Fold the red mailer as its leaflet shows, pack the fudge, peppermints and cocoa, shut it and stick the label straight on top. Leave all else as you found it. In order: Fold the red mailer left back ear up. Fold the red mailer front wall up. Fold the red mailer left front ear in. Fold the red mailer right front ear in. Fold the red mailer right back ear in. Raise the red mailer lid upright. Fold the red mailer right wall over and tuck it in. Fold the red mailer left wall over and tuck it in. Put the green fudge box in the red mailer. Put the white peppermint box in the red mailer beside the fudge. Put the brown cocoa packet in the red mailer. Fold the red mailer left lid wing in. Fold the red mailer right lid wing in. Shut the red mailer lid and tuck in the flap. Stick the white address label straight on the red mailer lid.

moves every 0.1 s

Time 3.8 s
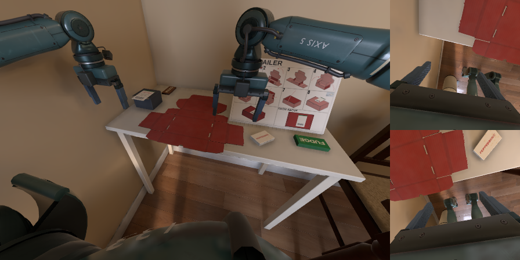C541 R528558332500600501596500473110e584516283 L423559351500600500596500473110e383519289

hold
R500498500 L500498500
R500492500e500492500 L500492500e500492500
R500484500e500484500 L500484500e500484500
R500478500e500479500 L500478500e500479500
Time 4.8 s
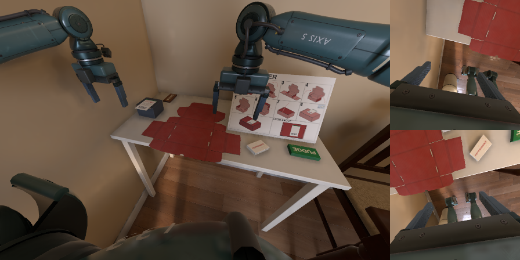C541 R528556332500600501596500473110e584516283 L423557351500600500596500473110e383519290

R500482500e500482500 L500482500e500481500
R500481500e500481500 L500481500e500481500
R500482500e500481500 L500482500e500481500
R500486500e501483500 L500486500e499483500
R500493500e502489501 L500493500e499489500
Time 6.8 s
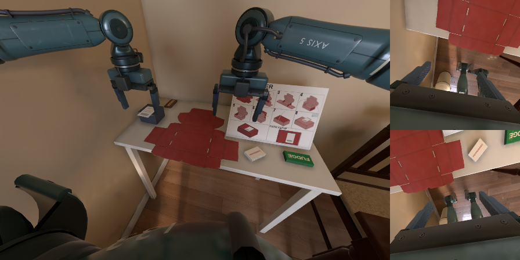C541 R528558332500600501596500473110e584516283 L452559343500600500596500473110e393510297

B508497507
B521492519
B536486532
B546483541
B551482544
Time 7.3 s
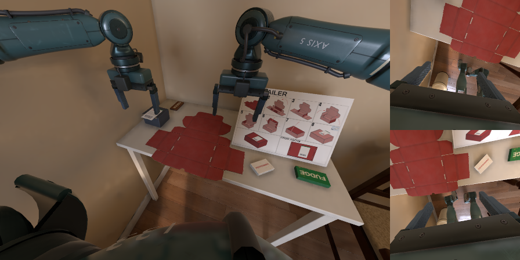C541 R528558332500600501596500473110e583516279 L452559343500600500596500473110e392510296

B550482543
B544484539
B532488530
B518494517
hold
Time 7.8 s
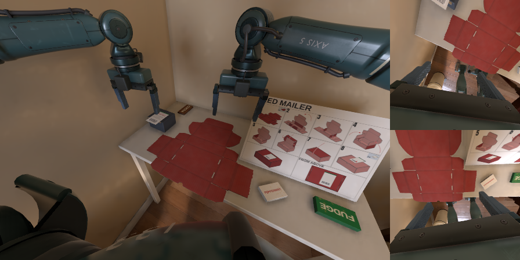C541 R528558332500600500596500473110e584516283 L452559342500600500596500473110e393510297

hold
hold
hold
hold
hold
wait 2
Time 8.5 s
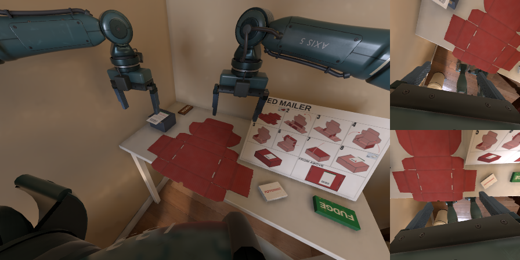C541 R528558332500600501596500473110e584516283 L452559343500600500596500473110e393510297

R498501499500500501500
R493502498499501504500
R488503496498503506500e500500500
R483503494497504509500e501500500
R478503492496505511500e502502500
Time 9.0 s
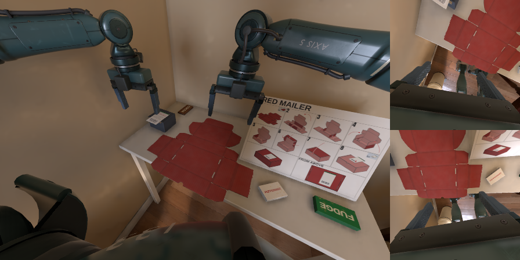C541 R523559331491600498595508469110e585516283 L452559343500600500596500473110e393510297

R474502491494507514500e502503500
R469501489493508516500e502503500
R466498487491510518500e504504499
R463495486488513520500e504504499
R461491486486515522500e504505500
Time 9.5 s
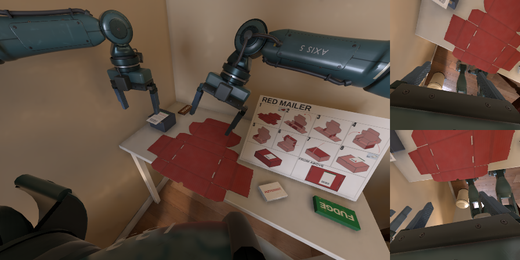C541 R506559324459590488581530450110e586518283 L452559343500600500596500473110e393510297

R459485486483517523500e504505500
R459480488479519524500e504506500
R461476492476522524500e505507500
R465471497472524524500e506507499
R469468503468525524500e506508499
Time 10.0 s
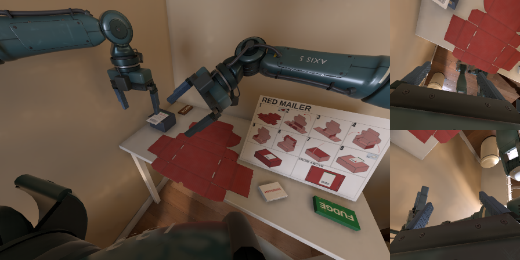C541 R484547319419555481539528412110e588521283 L452559343500600500596500473110e393510297

R474468510465526523500e506508499
R481470518461527522500e505506499
R489474526458529521500e506508499
R496481533455529520500e506509499
R503492539452529519500e504509500
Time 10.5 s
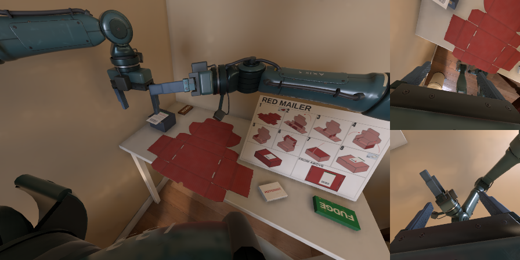C541 R475532330401511507489459409110e591525283 L452559343500600500596500473110e393510297

R510505542450529517500e505509499
R516518540448530515500
R521532536447530513500
R525545530447530512500
R528554521448529510500e505510499
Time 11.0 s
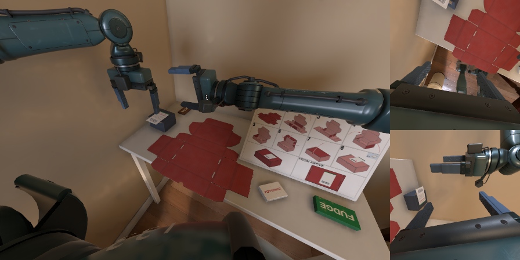C541 R484545351416515552480402497110e594529282 L452558343500600500596500473110e393510297

R531562512449530507500
R533564505455529502500
R534561500461527498500e500510501
R534556493465525495500e500511501
R533550486468523493500e500512501
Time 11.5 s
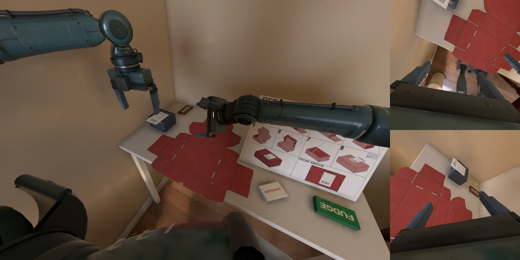C541 R503579353448561559506433574110e595535282 L452559343500600500596500473110e393510297

R532544483471521492500e499509501
R530536482475519491500e499508501
R529529481477517491500e497508502
R527524479479515491500e497506502
R524521477481512491500e497507502
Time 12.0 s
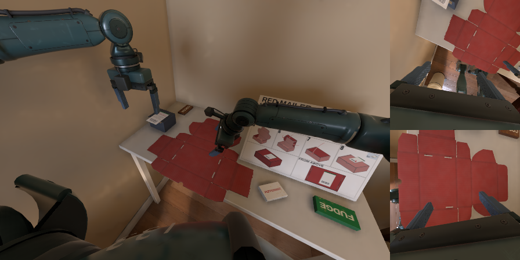C541 R519598342477591535529472591110e595540282 L452559343500600500596500473110e393510297

R520515477483511491500e497505502
R518512478484510492500e498506501
R516508480485508493500e498506501
R514506482487506494500e498505501
R511505484490505495500e498504501
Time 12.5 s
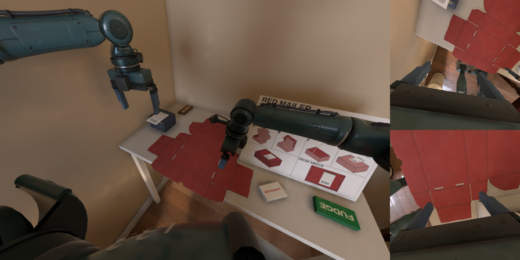C541 R529604330494599510543494590110e594543283 L452559343500600500596500473110e393510297

R508503487492504496500e500502500
R506502491494503497500e500501500
R504501494496501498500e500501500
hold
R500500500500500499500
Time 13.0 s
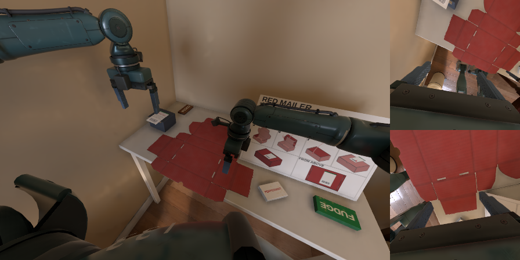C541 R532604326499600500546500589110e594544283 L452558343500600500596500473110e393510297

hold
R500500500
hold
L502505502500501500460
L504515505500502500460
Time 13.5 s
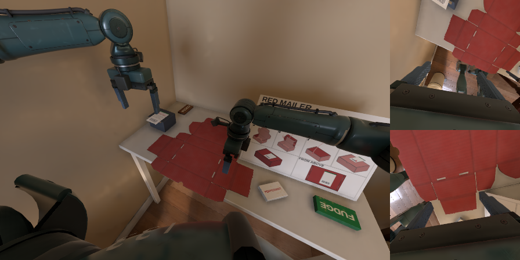C541 R532604326500600500547500588110e593543283 L453559343500600500596500472109e393510298

L507526508500503500460
L511537512500505500460e509506513
L513543514500506500460e513507516
L513544515500506500462e514510517
L513543514500505500500e515512517
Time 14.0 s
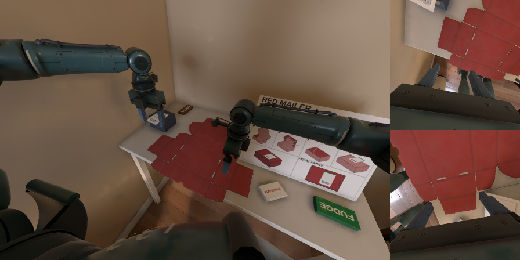C541 R532605326500600500547500588110e593544283 L458579349500600499593500464064e399515305

L513544514501505500500e516513517
L513543514501506499500e517515517
L512544514500506499500e519517517
R500506500500500500492 L510544512500505500500e514523514
R501517500 L507546508e512529513
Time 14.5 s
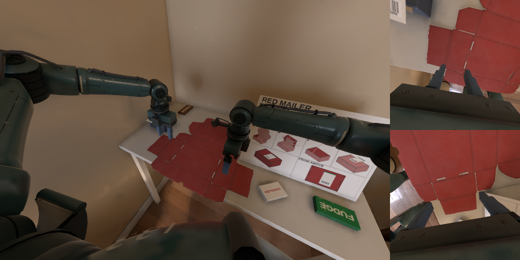C541 R532606326500600500547500588110e593544283 L465604357500600499589500454044e409524314

R501529500 L504546504501501500500
R502540499 L502543502501501499500
R501539499 L500534500
R500529499500500501500 L500524500
R500519500 L500516500
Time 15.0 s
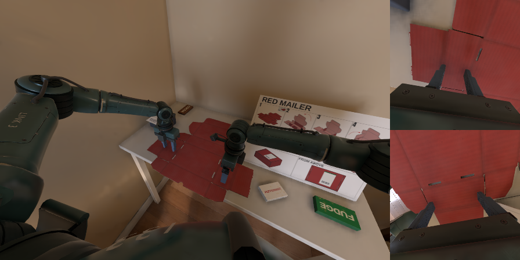C541 R532624325500600500546500589102e592554282 L466624358500600500588500453044e412536318

R501515500 L500513500
R500510500 L500510500
R500510500 L500511500
R497510499 L496511500
R490510498499501500500 L491511500499501500500e496501498
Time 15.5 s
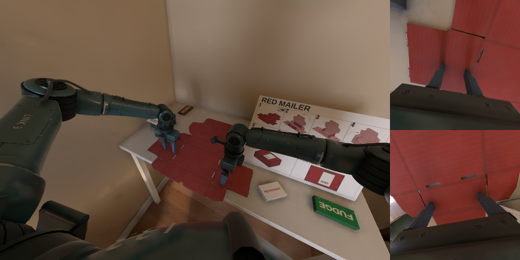C540 R532626327500600501547499588102e592555283 L466626359500600501588500453044e413537319

R484510496499502500500 L485511500
R479510495 L481511499499502501500
R479510494499501501500 L480511498
R479510494499501501500 L480511498
R483510495 L482511498498501501500
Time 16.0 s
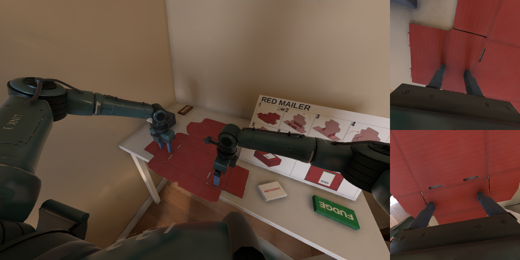C540 R525626325500600500549499587101e587556286 L460626359501600501587500451044e408536317

R489510497499501501500
hold
hold
R497498499e501496500 L496498499
R497488502e501491501 L499486502499499500532
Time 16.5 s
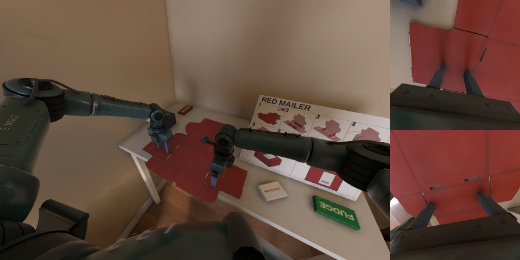C540 R523626324500600500549500587102e586556286 L458626359500600501587500450044e407536316

R495484515e493489505 L511479514
R491487526e481494509 L520482525499500498500
R488494535500500500500e471499511 L524491535498500497500
R485500538e466500510 L524497539498500497500
R485501537501499500500 L524501537498500497500
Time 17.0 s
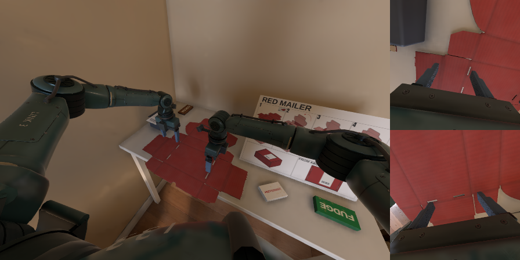C541 R518621338500600499550501587102e574553290 L468618373504600497587495451075e420537321

R486500535 L522506532
R489500527 L514513519500499499500
R494501517 L505518506
R497500508 L501516501501500499500
L500511500
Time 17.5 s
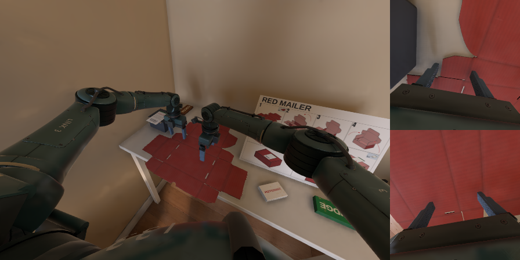C541 R513621350500600499549501587102e560554292 L475625381507600496587492451075e433545324

L500506500
hold
R500501501
hold
R500502501
R500509500
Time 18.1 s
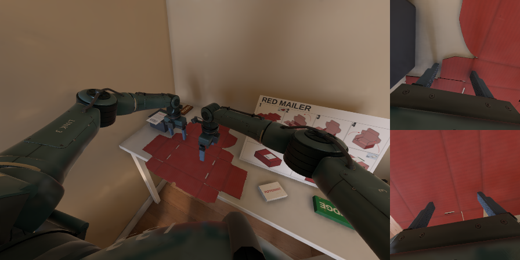C541 R513621350500600500549500587102e559554293 L474626382506600497587493451075e433546324

R499516500
R499517500
R500515500
R500513500
R500518500
